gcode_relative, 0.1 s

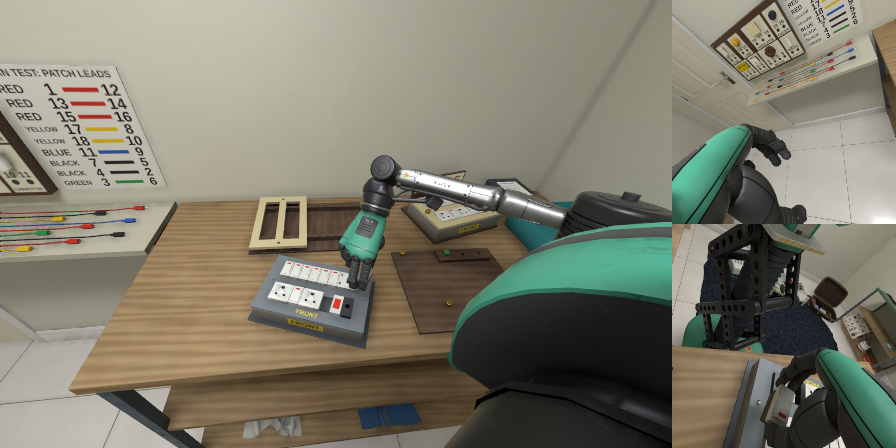R 363 -325 112, -1 -2 -100, -44 90 -1, 41, tips 15 18 124, 24 74 125, 6 74 125, -10 42 56, -22 42 51. L 423 520 379, 0 -1 -100, -100 0 0, 55, tips 15 -12 124, 24 -81 126, 6 -82 125, -10 -40 66, -21 -39 60. Base. Head -35 37. Camera 108 -51 552, 62 -46 -63, -58 -82 3

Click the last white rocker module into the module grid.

T1 G91 G1 X3.9 Y16.3 Z0.3 A-0.1 B0.0 C3.0 S25.7
T2 G91 G1 X0.0 Y0.0 Z0.0 A0.0 B0.0 C0.0 S55.1
